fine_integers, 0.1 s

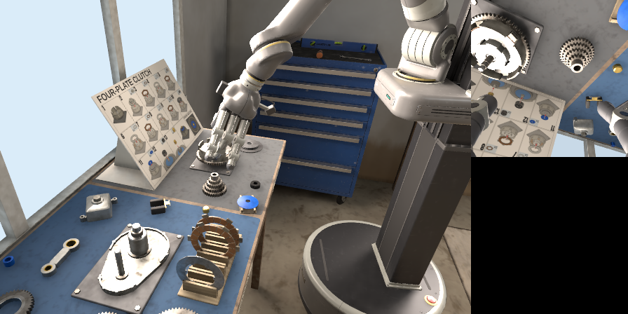R 661 272 154, 46 -2 -89, -17 98 -11, 128, tips 0 -79 176, 30 121 161, 0 73 178, -30 120 161. Camera 548 1079 570, 6 -86 -51, -99 -10 4
66108,27213,15440,-2636,26552,-920,12815,0,-7862,17633,3034,12052,16072,0,7283,17842,-3034,11987,16124

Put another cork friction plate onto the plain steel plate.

65486,30267,15589,-3944,25316,-530,12545,0,-7762,17631,3034,12343,15789,0,7074,17912,-3034,12312,15806
